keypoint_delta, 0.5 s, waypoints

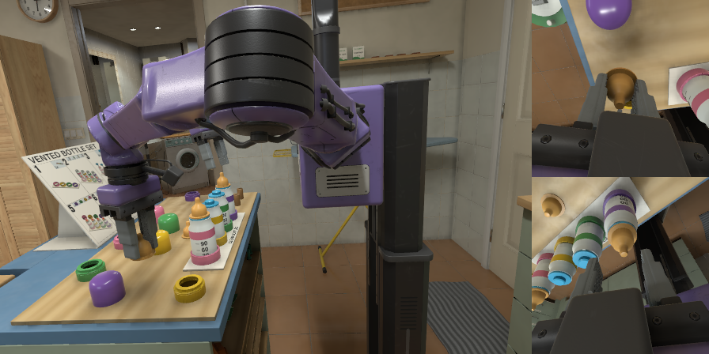R -156 155 879, 21 97 -13, 53 0 85, 49. L -246 230 508, -1 100 0, 42 0 91, 33. Base. Camera 344, -2 23 97, 100 8 0

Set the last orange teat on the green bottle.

R489498498506500502499499506 L535425588498500491506500509 B500500500
